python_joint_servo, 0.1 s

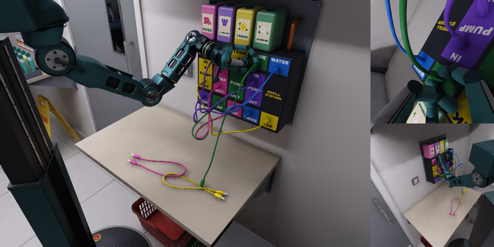R joints -20 48 87 -77 -90 -56, 719 18 1362, 91 -33 -24, 33 94 -3, 22, tips 0 29 106, 16 9 151, -9 5 148. Torso joints 823. Base. Camera 340 -814 1713, 12 82 -56, 99 -16 -2
arm.servo_j([-0.350, 0.833, 1.511, -1.342, -1.570, -0.974])
arm.gripper.move(0.022)
arm.move_thumb(0.000, 0.029, 0.106)
arm.move_index(0.016, 0.009, 0.151)
arm.move_middle(-0.009, 0.005, 0.148)
torso.move(0.823)
base.move(0.000, 0.000, 0.000)

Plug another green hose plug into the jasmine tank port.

arm.servo_j([-0.361, 0.855, 1.446, -1.336, -1.556, -0.940])
arm.gripper.move(0.007)
arm.move_index(-0.008, -0.005, 0.135)
arm.move_middle(0.009, -0.006, 0.134)
